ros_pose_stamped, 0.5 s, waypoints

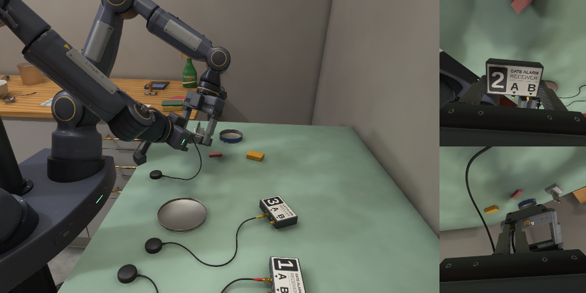R 425 176 119, 37 78 -50, -84 51 18, 8. L 411 217 106, -22 -45 -87, 90 -43 0, 84. Camera 640 -515 467, -18 87 -46, 98 21 1
right_pose: {position: {x: 0.4247, y: 0.1756, z: 0.1195}, orientation: {x: -0.388, y: 0.775, z: 0.309, w: 0.392}}
right_gripper: {position: 0.0076}
left_pose: {position: {x: 0.4113, y: 0.2174, z: 0.1062}, orientation: {x: 0.816, y: 0.517, z: -0.219, w: 0.137}}
left_gripper: {position: 0.0844}

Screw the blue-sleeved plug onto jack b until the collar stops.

right_pose: {position: {x: 0.4253, y: 0.1750, z: 0.1189}, orientation: {x: 0.049, y: 0.866, z: 0.462, w: 0.186}}
right_gripper: {position: 0.0000}
left_pose: {position: {x: 0.4114, y: 0.2166, z: 0.1067}, orientation: {x: 0.816, y: 0.517, z: -0.219, w: 0.138}}
left_gripper: {position: 0.0720}
